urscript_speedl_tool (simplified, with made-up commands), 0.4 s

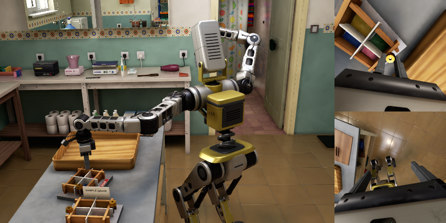R 221 467 2070, 0 100 0, 85 0 52, 110. L -385 757 1354, 0 100 0, -27 0 96, 23. Base. Camera 831, -1 35 94, 100 3 0

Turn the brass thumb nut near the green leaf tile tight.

right: speedl(in_tool([0.000, 0.000, 0.000, 0.00, 0.00, 0.00]), a=5)
right: rq_move(0)
left: speedl(in_tool([0.000, 0.001, 0.002, 0.00, 0.00, 1.98]), a=5)
left: rq_move(224)
set_base([0.000, 0.000, 0.000])
